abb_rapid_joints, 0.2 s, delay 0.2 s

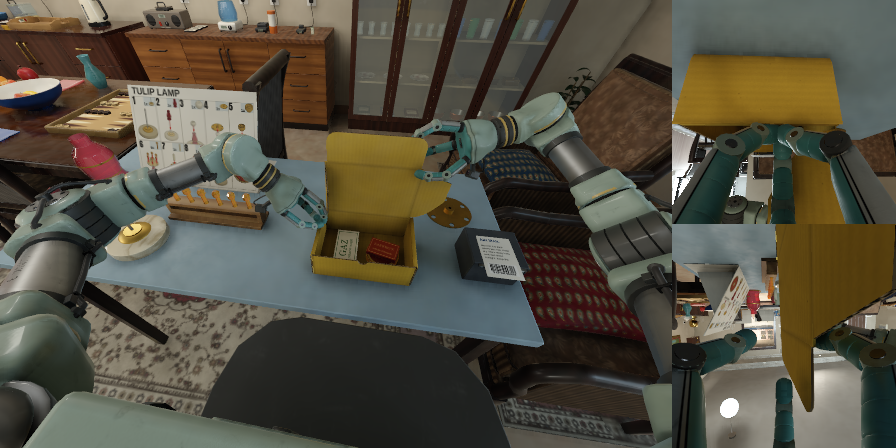R joints 76 30 -56 57 -80 103 17, 594 -85 244, -16 93 -34, -87 3 50, 58, tips 0 -37 147, 32 18 146, -32 19 147. L joints 71 47 -72 99 -98 74 57, 516 122 92, 6 -65 -76, 84 44 -31, 0, tips 0 0 143, 3 -8 146, -7 -6 147. Torso joints 265. Base. Head 9 47. Camera 103 13 544, 67 11 -74, 16 -99 0
T_ROB_R: MoveAbsJ [75.6,29.5,-55.8,57.3,-79.9,102.7,17.4], vmax, fine, tool0;
T_ROB_R: g_MoveTo 57.7;
T_ROB_R: Set_thumb [0.0,-36.8,146.8];
T_ROB_R: Set_index [32.1,18.4,146.5];
T_ROB_R: Set_middle [-31.7,18.5,146.7];
T_ROB_L: MoveAbsJ [70.6,47.5,-72.1,99.4,-97.7,73.8,57.3], vmax, fine, tool0;
T_ROB_L: g_MoveTo 0.0;
T_ROB_L: Set_thumb [0.0,0.4,143.5];
T_ROB_L: Set_index [2.9,-8.3,146.3];
T_ROB_L: Set_middle [-6.7,-5.7,146.5];
Set_torso [264.6];
Set_base [0.0,0.0,0.0];
Set_head [9.1,47.4];

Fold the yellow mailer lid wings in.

T_ROB_R: MoveAbsJ [73.4,30.8,-52.7,64.2,-80.2,97.0,4.3], vmax, fine, tool0;
T_ROB_R: g_MoveTo 57.6;
T_ROB_R: Set_thumb [0.0,-37.5,146.5];
T_ROB_R: Set_index [32.3,18.7,146.2];
T_ROB_R: Set_middle [-31.7,18.6,146.6];
T_ROB_L: MoveAbsJ [69.9,47.1,-72.8,99.3,-98.3,73.6,57.6], vmax, fine, tool0;
T_ROB_L: g_MoveTo 44.2;
T_ROB_L: Set_thumb [0.0,-23.4,125.9];
T_ROB_L: Set_index [-30.0,17.5,111.9];
T_ROB_L: Set_middle [27.2,15.4,112.5];
